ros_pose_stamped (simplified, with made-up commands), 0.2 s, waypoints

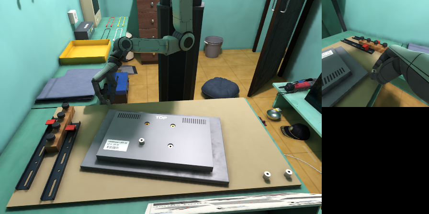R 463 -240 58, 49 30 -82, 52 -85 0, 2, tips 20 41 148, 21 71 150, 8 52 84, -14 48 74. Base. Camera 1128 142 595, -76 -16 -62, -20 98 -1
pose: {position: {x: 0.4626, y: -0.2403, z: 0.0580}, orientation: {x: -0.917, y: -0.259, z: -0.291, w: 0.083}}
gripper: {position: 0.0021}
thumb: {thumb_x: 0.0199, thumb_y: 0.0405, thumb_z: 0.1480}
index: {index_x: 0.0215, index_y: 0.0715, index_z: 0.1497}
middle: {middle_x: 0.0081, middle_y: 0.0520, middle_z: 0.0838}
ring: {ring_x: -0.0138, ring_y: 0.0484, ring_z: 0.0743}
base: {forward: 0.0000, left: 0.0000, turn_left: 0.000}

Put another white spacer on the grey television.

pose: {position: {x: 0.4804, y: -0.2111, z: 0.0770}, orientation: {x: -0.917, y: -0.259, z: -0.292, w: 0.084}}
gripper: {position: 0.0003}
thumb: {thumb_x: 0.0209, thumb_y: 0.0525, thumb_z: 0.1451}
index: {index_x: 0.0231, index_y: 0.0604, index_z: 0.1461}
middle: {middle_x: 0.0081, middle_y: 0.0520, middle_z: 0.0798}
ring: {ring_x: -0.0138, ring_y: 0.0494, ring_z: 0.0713}
base: {forward: 0.0001, left: 0.0000, turn_left: 0.000}
